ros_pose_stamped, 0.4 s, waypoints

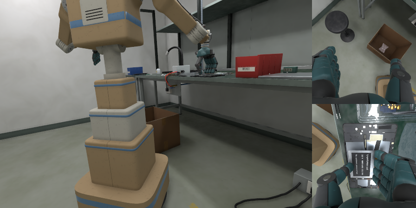R 522 -502 803, 0 1 -100, 66 -75 -1, 59, tips 0 -44 180, 43 40 183, 14 40 183, -14 40 183, -43 40 183. L 606 463 963, 44 0 -90, -1 -100 0, 156, tips 0 97 180, 43 -93 183, 14 -93 183, -14 -93 183, -43 -93 183. Camera -862 -531 858, 93 31 -22, 30 -95 -7
right_pose: {position: {x: 0.5217, y: -0.5020, z: 0.8026}, orientation: {x: -0.936, y: -0.352, z: 0.001, w: 0.003}}
right_gripper: {position: 0.0590}
right_thumb: {thumb_x: 0.0000, thumb_y: -0.0444, thumb_z: 0.1801}
right_index: {index_x: 0.0427, index_y: 0.0404, index_z: 0.1833}
right_middle: {middle_x: 0.0142, middle_y: 0.0404, middle_z: 0.1833}
right_ring: {ring_x: -0.0142, ring_y: 0.0404, ring_z: 0.1833}
right_little: {little_x: -0.0427, little_y: 0.0404, little_z: 0.1833}
left_pose: {position: {x: 0.6061, y: 0.4626, z: 0.9625}, orientation: {x: 0.974, y: -0.003, z: 0.225, w: 0.000}}
left_gripper: {position: 0.1564}
left_thumb: {thumb_x: 0.0000, thumb_y: 0.0966, thumb_z: 0.1802}
left_index: {index_x: 0.0427, index_y: -0.0933, index_z: 0.1835}
left_middle: {middle_x: 0.0142, middle_y: -0.0933, middle_z: 0.1835}
left_ring: {ring_x: -0.0142, ring_y: -0.0933, ring_z: 0.1835}
left_little: {little_x: -0.0427, little_y: -0.0933, little_z: 0.1835}

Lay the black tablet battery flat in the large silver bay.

right_pose: {position: {x: 0.5233, y: -0.4998, z: 0.8019}, orientation: {x: -0.936, y: -0.352, z: -0.003, w: 0.000}}
right_gripper: {position: 0.0441}
right_thumb: {thumb_x: 0.0000, thumb_y: -0.0357, thumb_z: 0.1785}
right_index: {index_x: 0.0427, index_y: 0.0371, index_z: 0.1826}
right_middle: {middle_x: 0.0142, middle_y: 0.0371, middle_z: 0.1826}
right_ring: {ring_x: -0.0142, ring_y: 0.0371, ring_z: 0.1826}
right_little: {little_x: -0.0427, little_y: 0.0374, little_z: 0.1830}
left_index: {index_x: 0.0427, index_y: -0.0934, index_z: 0.1834}
left_middle: {middle_x: 0.0142, middle_y: -0.0934, middle_z: 0.1834}
left_ring: {ring_x: -0.0142, ring_y: -0.0934, ring_z: 0.1834}
left_little: {little_x: -0.0427, little_y: -0.0934, little_z: 0.1834}
